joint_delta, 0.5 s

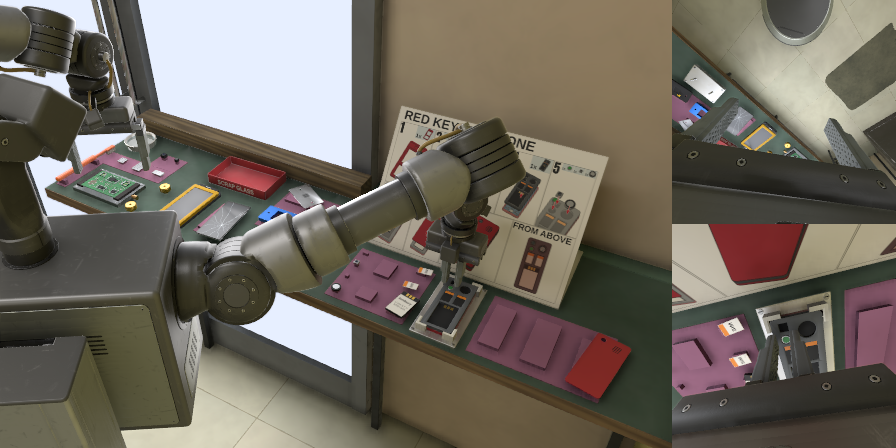R joints -20 114 -15 99 -51 17 -40, 351 -650 42, 0 0 -100, -56 -83 0, 16. L joints 155 -2 -118 104 -39 56 -154, 387 -16 331, 0 0 -100, 0 100 0, 110. Torso joints 802. Base. Camera -608 -363 941, 79 -4 -61, -6 -100 -1

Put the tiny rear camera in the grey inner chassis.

R390554649586504472645504 B500500500
